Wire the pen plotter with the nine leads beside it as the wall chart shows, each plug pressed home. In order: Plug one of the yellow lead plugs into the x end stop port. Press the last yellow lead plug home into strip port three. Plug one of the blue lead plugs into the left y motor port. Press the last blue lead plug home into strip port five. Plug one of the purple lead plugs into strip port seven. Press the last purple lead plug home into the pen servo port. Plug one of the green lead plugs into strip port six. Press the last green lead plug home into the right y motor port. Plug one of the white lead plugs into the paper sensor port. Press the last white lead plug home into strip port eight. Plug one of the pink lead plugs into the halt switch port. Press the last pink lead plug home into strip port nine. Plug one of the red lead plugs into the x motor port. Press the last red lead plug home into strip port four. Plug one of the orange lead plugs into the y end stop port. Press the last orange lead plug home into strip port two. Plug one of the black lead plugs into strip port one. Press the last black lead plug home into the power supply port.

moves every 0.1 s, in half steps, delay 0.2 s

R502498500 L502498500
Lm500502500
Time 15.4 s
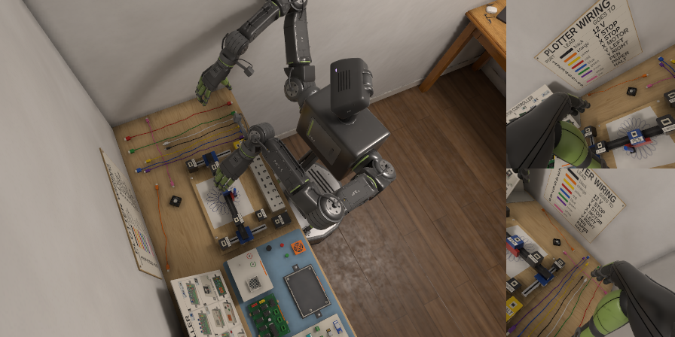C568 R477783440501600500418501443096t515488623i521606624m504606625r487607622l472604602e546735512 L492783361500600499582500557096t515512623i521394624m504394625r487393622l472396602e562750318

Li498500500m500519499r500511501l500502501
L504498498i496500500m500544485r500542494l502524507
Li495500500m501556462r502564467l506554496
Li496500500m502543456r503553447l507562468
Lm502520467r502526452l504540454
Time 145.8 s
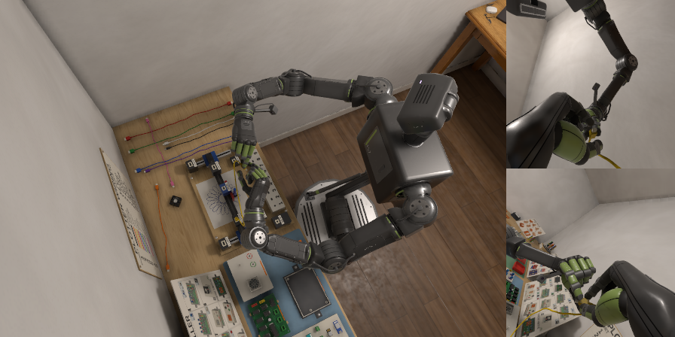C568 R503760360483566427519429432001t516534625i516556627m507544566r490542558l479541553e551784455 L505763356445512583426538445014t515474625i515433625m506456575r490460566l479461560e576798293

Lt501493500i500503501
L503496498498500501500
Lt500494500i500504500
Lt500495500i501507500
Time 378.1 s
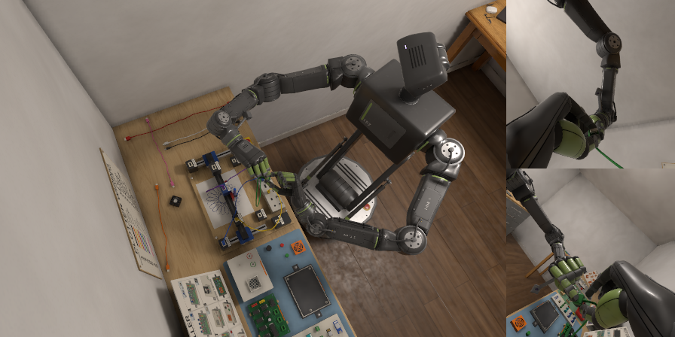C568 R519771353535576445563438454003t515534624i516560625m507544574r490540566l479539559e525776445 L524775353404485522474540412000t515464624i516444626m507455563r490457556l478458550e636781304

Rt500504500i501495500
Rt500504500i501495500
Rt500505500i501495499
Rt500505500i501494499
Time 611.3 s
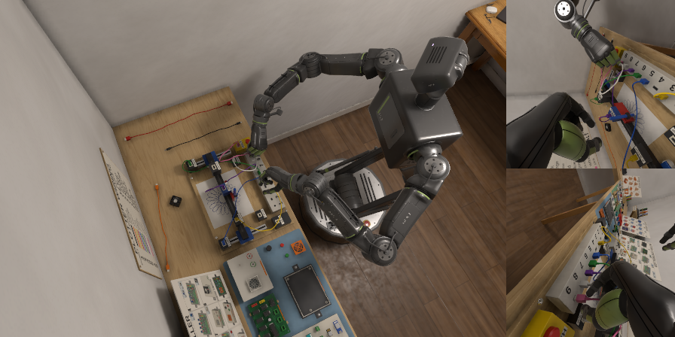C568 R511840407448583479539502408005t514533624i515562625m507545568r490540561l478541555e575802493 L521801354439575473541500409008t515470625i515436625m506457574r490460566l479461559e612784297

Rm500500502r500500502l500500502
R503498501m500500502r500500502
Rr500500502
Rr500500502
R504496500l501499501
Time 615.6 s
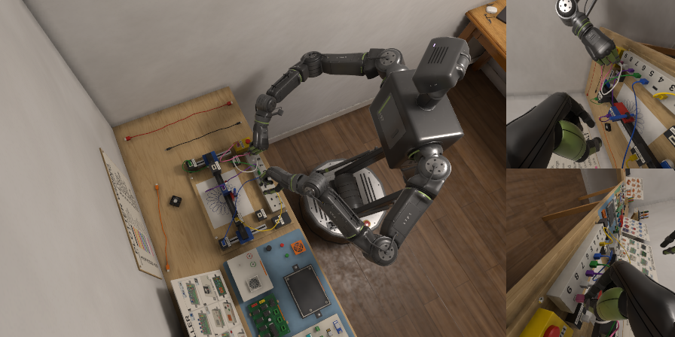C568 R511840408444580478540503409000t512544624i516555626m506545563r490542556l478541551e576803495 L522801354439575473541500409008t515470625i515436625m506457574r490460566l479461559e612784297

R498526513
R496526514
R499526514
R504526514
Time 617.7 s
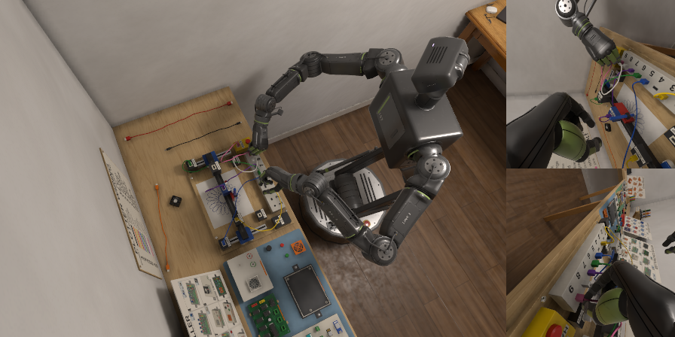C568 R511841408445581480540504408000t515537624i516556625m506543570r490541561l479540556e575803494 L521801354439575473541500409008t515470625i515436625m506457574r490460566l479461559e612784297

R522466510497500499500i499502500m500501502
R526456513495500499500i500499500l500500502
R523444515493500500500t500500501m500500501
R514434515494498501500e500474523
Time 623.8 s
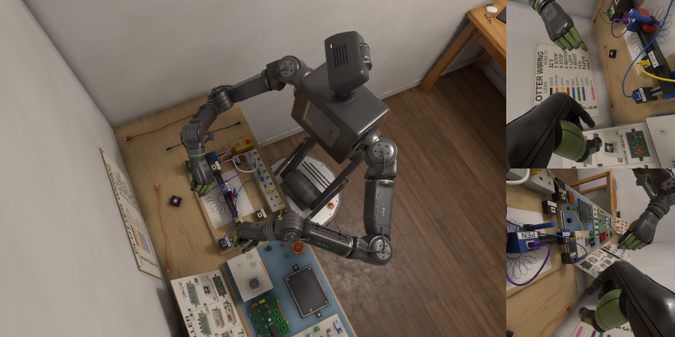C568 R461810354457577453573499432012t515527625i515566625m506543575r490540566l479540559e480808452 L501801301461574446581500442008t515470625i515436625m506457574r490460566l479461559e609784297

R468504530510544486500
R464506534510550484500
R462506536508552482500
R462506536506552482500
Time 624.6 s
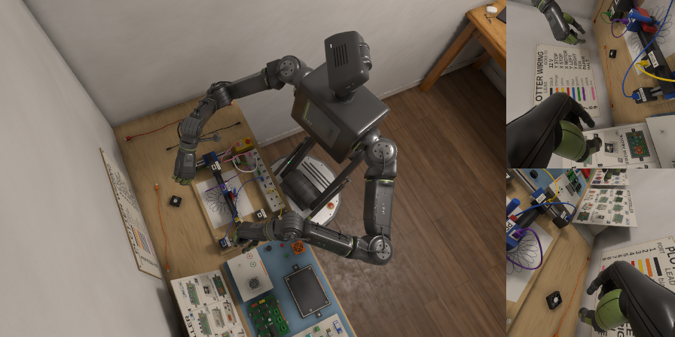C568 R445814369460591495512500401012t515527625i515566625m506543575r490540566l479540559e479806456 L501801301461574446581500442008t515470625i515436625m506457574r490460566l479461559e609784297

R460508540498552480500
R460508540496554480500
R458508540494554482500
R458506540492552484500
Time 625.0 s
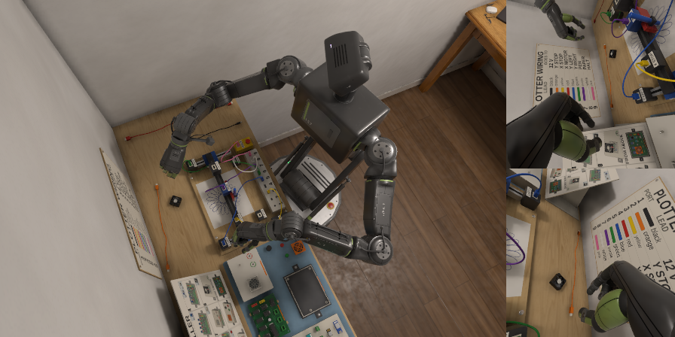C568 R437817377475597507474500404012t515527625i515566625m506543575r490540566l479540559e479806457 L501801301461574446581500442008t515470625i515436625m506457574r490460566l479461559e609784297

R458506542490552484500
R458506542488552484500
R460508542486552486500
R460510542486552486500
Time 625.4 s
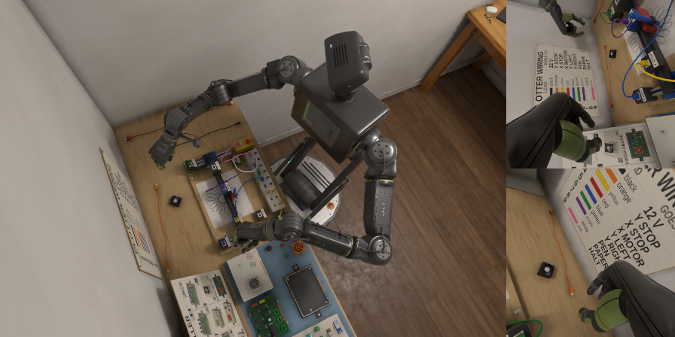C568 R428819386491599507438500421012t515527625i515566625m506543575r490540566l479540559e479807459 L501801301461574446581500442008t515470625i515436625m506457574r490460566l479461559e609784297

R460508544484552488500
R462508544484552490500
R464508544482552492500
R462508544482552494500
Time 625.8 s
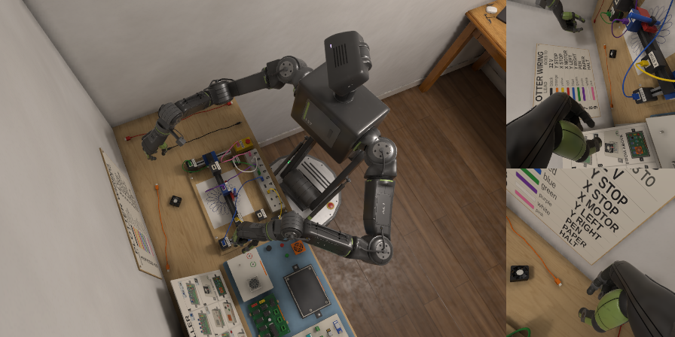C568 R419821395502600496413500451012t515527625i515566625m506543575r490540566l479540559e480808461 L501801301461574446581500442008t515470625i515436625m506457574r490460566l479461559e609784297

R464508544480552496500
R464508544480552498500
R466508544480552500500
R466508544480552502500
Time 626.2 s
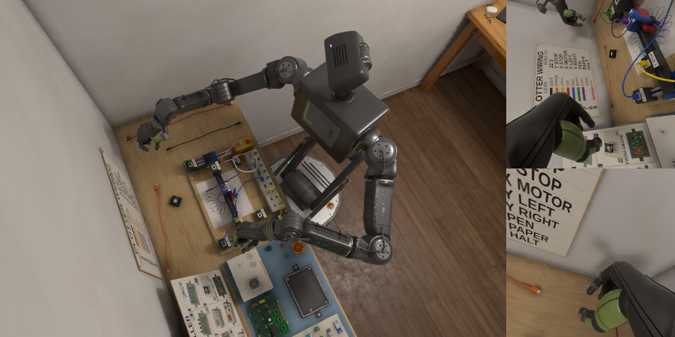C568 R411823403503598481401500488012t515527625i515566625m506543575r490540566l479540559e482811463 L501801301461574446581500442008t515470625i515436625m506457574r490460566l479461559e609784297

R466510544482552504500
R468510542482552506500
R468512542482552508500
R468512542482552508500
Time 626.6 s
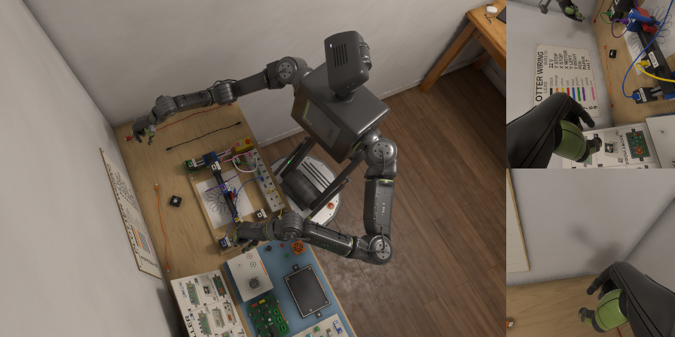C568 R402826412491594468404500526012t515527625i515566625m506543575r490540566l479540559e484814464 L501801301461574446581500442008t515470625i515436625m506457574r490460566l479461559e609784297

R470516540482552510500
R470520540484552512500
R470524538486552514500
R470528536486550516500
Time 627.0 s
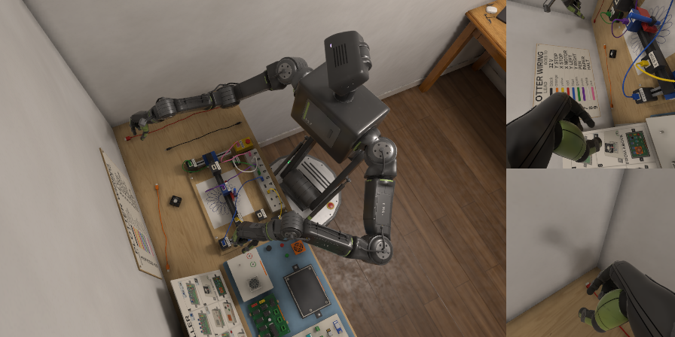C568 R394829421472588463421500561012t515527625i515566625m506543575r490540566l479540559e487818462 L501801301461574446581500442008t515470625i515436625m506457574r490460566l479461559e609784297

R472534532488546516500
R476540530492542514500
R482544524494534512500
R486548518496526510500
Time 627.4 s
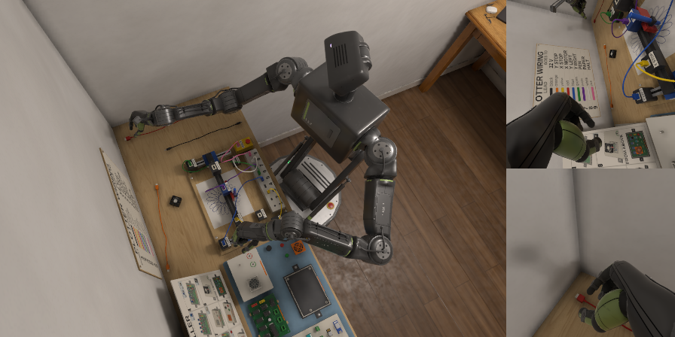C568 R386836429450581469447500585012t515527625i515566625m506543575r490540566l479540559e489821458 L501801301461574446581500442008t515470625i515436625m506457574r490460566l479461559e609784297

R492546512498518506500
R498540506
R500524502498504502500
R502508502
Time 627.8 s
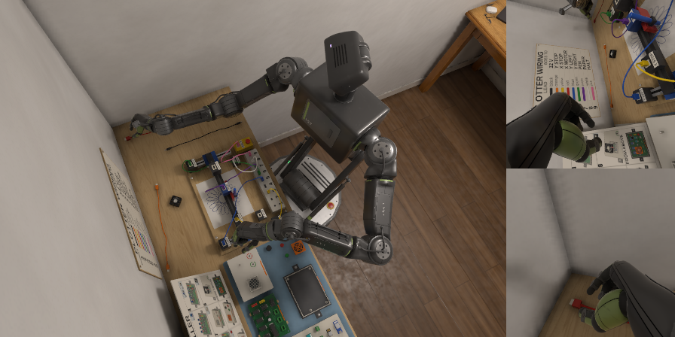C568 R383847432441577476462500593012t515527625i515566625m506543575r490540566l479540559e490822453 L501801301461574446581500442008t515470625i515436625m506457574r490460566l479461559e609784297

R502498500500500500500
hold
hold
R498500500
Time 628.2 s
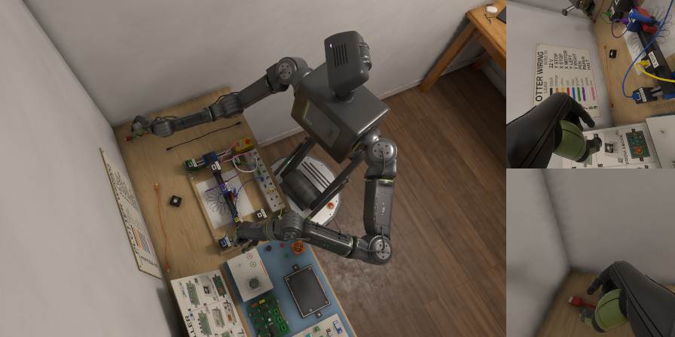C568 R383849432440577476463500593012t515527625i515566625m506543575r490540566l479540559e490822453 L501801301461574446581500442008t515470625i515436625m506457574r490460566l479461559e609784297

R490506500
R484512500500498500500
R482516500
R482518500500498500500
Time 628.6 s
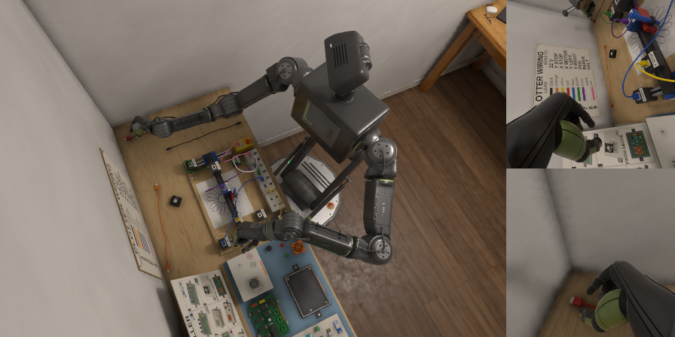C568 R381850432441577476463500593012t515527625i515566625m506543575r490540566l479540559e489821452 L501801301461574446581500442008t515470625i515436625m506457574r490460566l479461559e609784297

R484520500
R490518498
R496514498
R500508500
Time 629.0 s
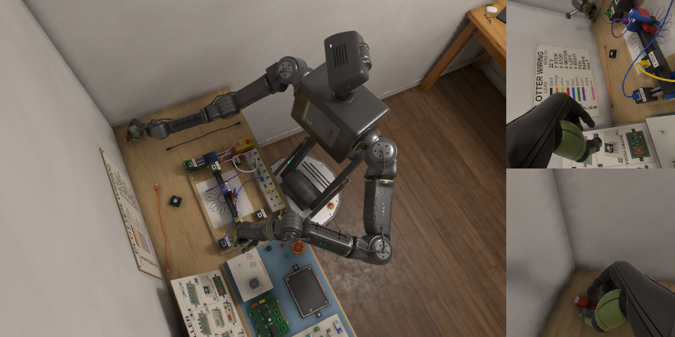C568 R377855432441577476462500592012t515527625i515566625m506543575r490540566l479540559e487818450 L501801301461574446581500442008t515470625i515436625m506457574r490460566l479461559e609784297

R502504500
hold
Rt499499499
hold
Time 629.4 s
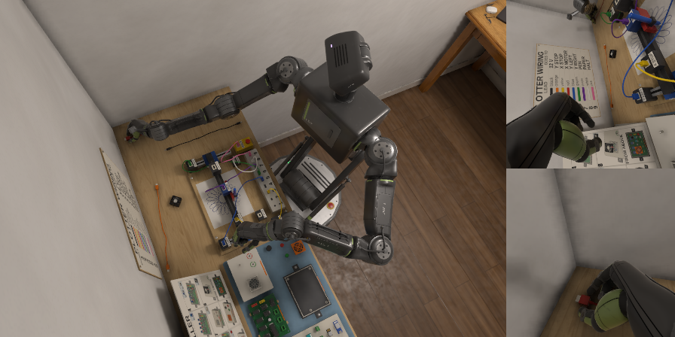C568 R376856432441577475462500592012t516528625i515566625m506543575r490540566l479540559e486816449 L501801301461574446581500442008t515470625i515436625m506457574r490460566l479461559e609784297

Rt498498500
R502500500t498502500i499498500
Rt499503501i500497501
hold
Rt499504500i500495500
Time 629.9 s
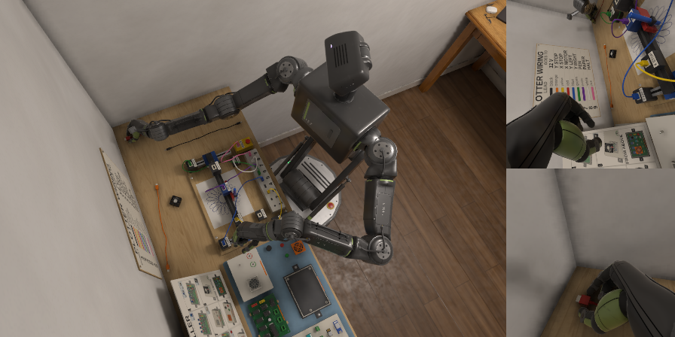C568 R376856432441577475462500592012t516527624i515566625m506543575r490540566l479540559e486816448 L501801301461574446581500442008t515470625i515436625m506457574r490460566l479461559e609784297

Rt499505500i500493500
Rt499506500i500493500
R504502502i501493500
Rt500505498i501494498
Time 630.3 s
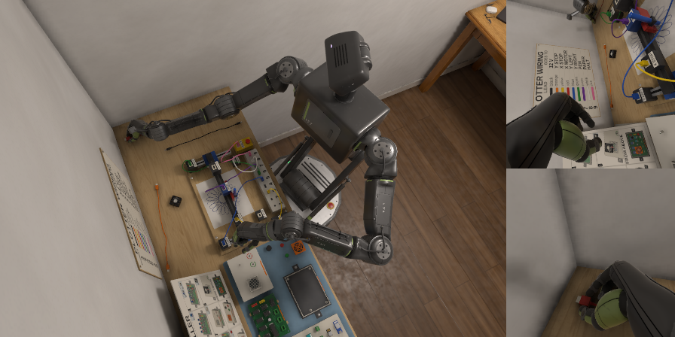C568 R376856431441577475462500592007t516530625i515561626m506543574r490540566l479540559e486816448 L501801301461574446581500442008t515470625i515436625m506457574r490460566l479461559e609784297

Rt500510496i502489495m500500497r500500497l500500498
Rt500516494i502485493
Rm500500497l501500497
Ri502486495m500500497r500500497
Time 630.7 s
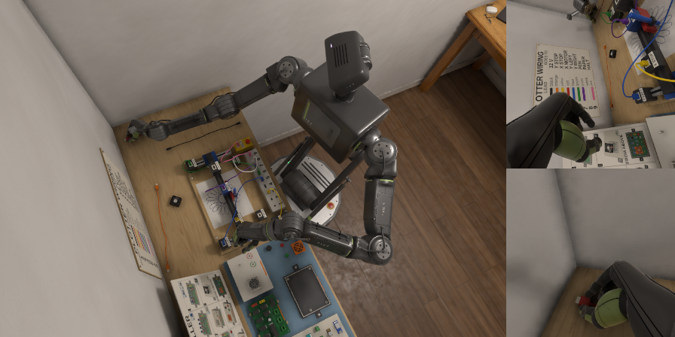C568 R376856432441577476462500592005t516531625i516559626m506543574r490540566l479540559e486816448 L501801301461574446581500442008t515470625i515436625m506457574r490460566l479461559e609784297

Rm500500497l501501498
Rm500500497r500500497l500500498
hold
Rm500500497r500500497l500500498
R504494502
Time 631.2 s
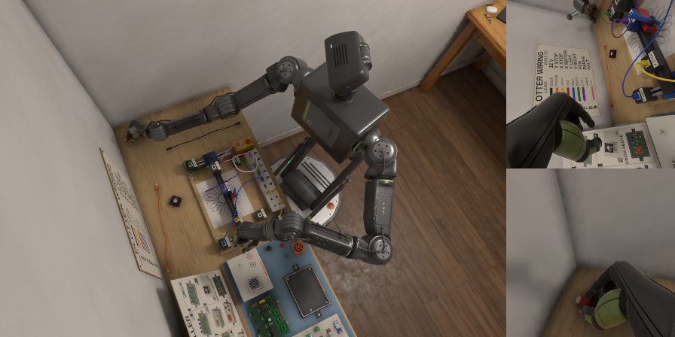C568 R376856431441577475462500592004t516532624i516558625m506544569r490540561l479540555e486816448 L501801301461574446581500442008t515470625i515436625m506457574r490460566l479461559e609784297

R504486502
R502476502t500511497i502490497m500500497r499501498l500501498
R504470502500500502500t500507498i501494498
R508462502t501507498i501493498m500501498
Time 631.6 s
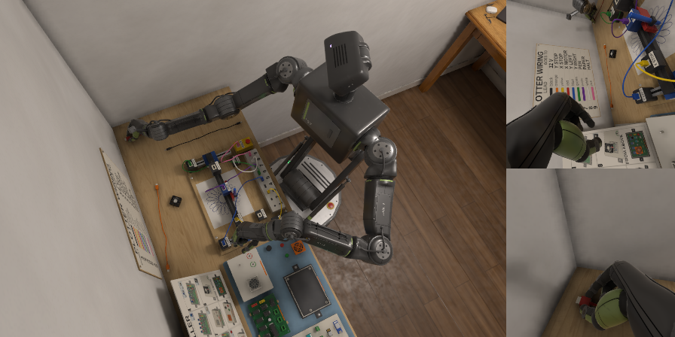C568 R376855432441577476462500592004t515532624i516559625m507544566r491540559l479540553e486816449 L501801301461574446581500442008t515470625i515436625m506457574r490460566l479461559e609784297

R512458504498500504500r500502500
R516450506498500506500l500500501
R522444506498500508500e510516526
R530436508496500510500
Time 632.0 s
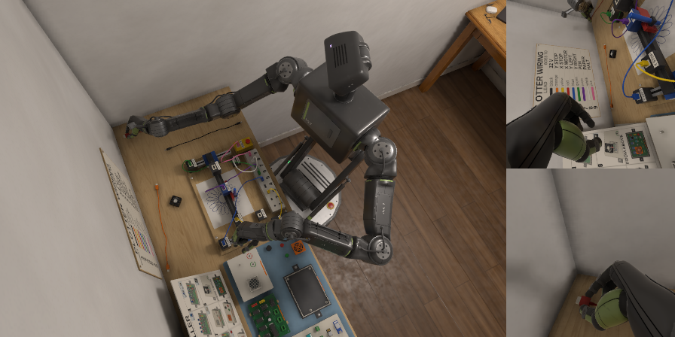C568 R378847432439575475462500592005t515532624i516559626m507545564r490542557l478541552e487818450 L501801301461574446581500442008t515470625i515436625m506457574r490460566l479461559e609784297

R536432510494500512500t501508498i501491497m500500501
R542424514494500514500t501510498i502490497m499500500r500500499l501500499
R548422514492498518500t501511497i502488496m500500499
R556416516492498520500t501513497i502487496l500501499
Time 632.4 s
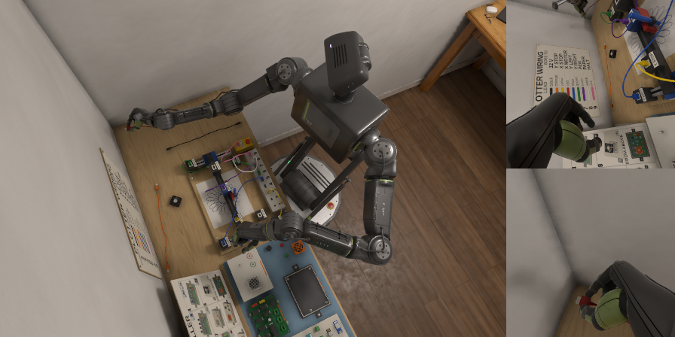C568 R384834434434570473462500592005t516532624i516559626m507545564r490543558l478541553e490822457 L501801301461574446581500442008t515470625i515436625m506457574r490460566l479461559e609784297

R562412518490500522500t501514496i502486495r500501499e526522534
R566406518490500526500t502515495i503485495e526518534
R568402520490500526500e524516528
R568398520488500526500e518512522
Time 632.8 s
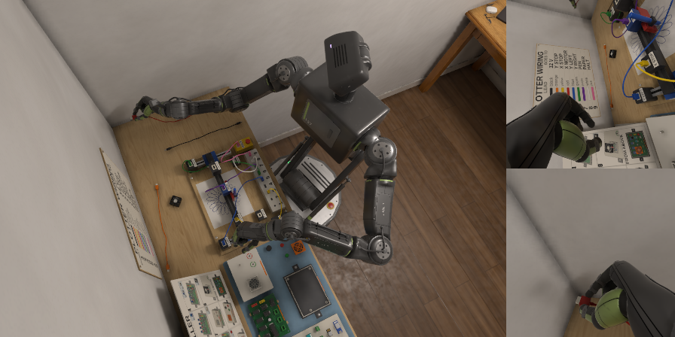C568 R395815437424557468461500592004t516532624i516559626m507545563r490543557l478542551e496828464 L501801301461574446581500442008t515470625i515436625m506457574r490460566l479461559e609784297

R566398518488498526500e512508518
R564398518488498528500e506502512
R562396518488500528500e500498506
R560394516488500526500e490492500
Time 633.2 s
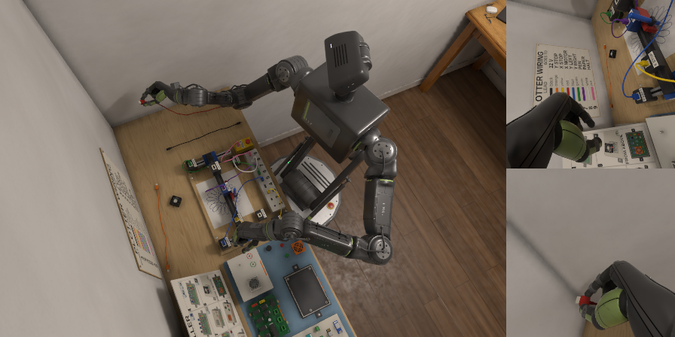C568 R409793441415538463460500592004t516533624i517559626m507545563r490543556l478542551e500830469 L501801301461574446581500442008t515470625i515436625m506457574r490460566l479461559e609784297

R556394516488500526500e482486496
R554394514490498526500t502512497i501486495m500500499l500500499e476482492
R554392514490498526500t502510497i500487496e470476488
R552392506488498526500t502506498i500492497e462468480
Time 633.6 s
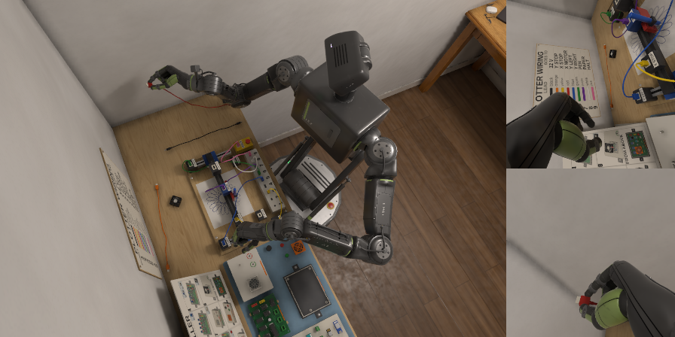C568 R421771444410518461460500592004t516533624i517559626m507545563r490543556l478542551e499829470 L501801301461574446581500442008t515470625i515436625m506457574r490460566l479461559e608784297

R552394494488500526500i500493498m500500501r500499500l501499501e456460472
R550398472490500524500t501507498m500500502r500499501e450454456
R546404450490498522500l501499502e450448440
R542412430490498520500e456446426
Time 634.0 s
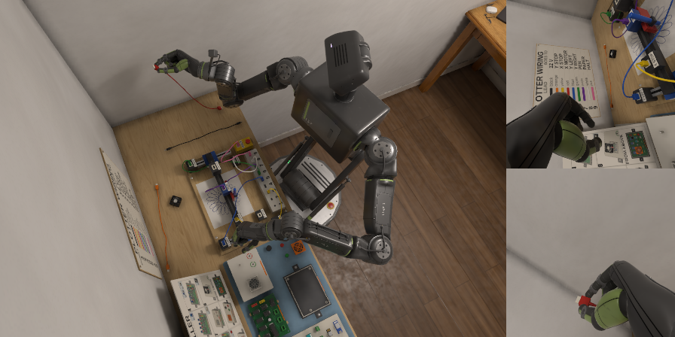C568 R432747444409498460460500592005t517532624i516559626m507545563r490543556l478541551e491822466 L501801301461574446581500442008t515470625i515436625m506457574r490460566l479461559e608784297

R537420418492498518500e467446418
R535428408494498516500e477448414
R533434402494496516500e489450412
R531440398494496514500e497454414
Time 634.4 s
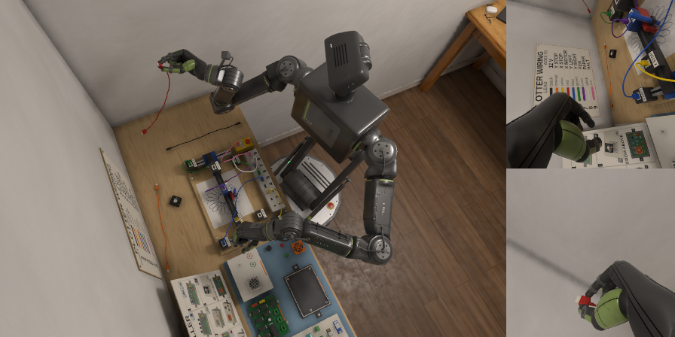C568 R440729428410482459459500591005t517532624i516559626m507545564r490542557l478541552e481810451 L501801301461574446581500442008t515470625i515436625m506457574r490460566l479461559e608784297

R527444396494498512500t500507499m500500501e505454416
R525448394494498510500e511454418
R523452392496498510500r500500501e517458424
R521456392496498510500t500507498e522456428
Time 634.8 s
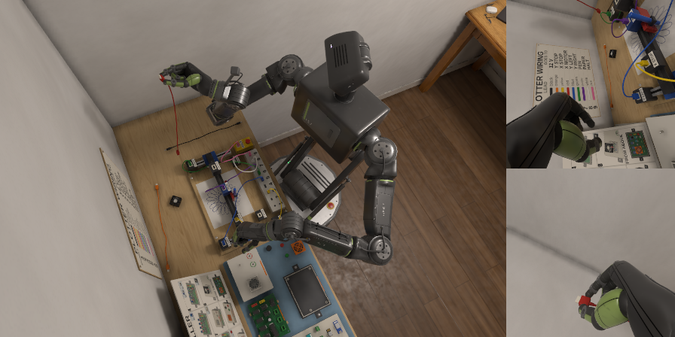C568 R446716406413472459457500590005t517532624i516559626m507545565r490542557l478541552e480799432 L501801301461574446581500442008t515470625i515436625m506457574r490460566l479461559e609784297

R521458394496498510500e524458434
R519462398496496508500i502491497e528458438
R517466406496496506500i501492497r500500499e530458444
R515470414498498506500t500508498i502491497e528460452
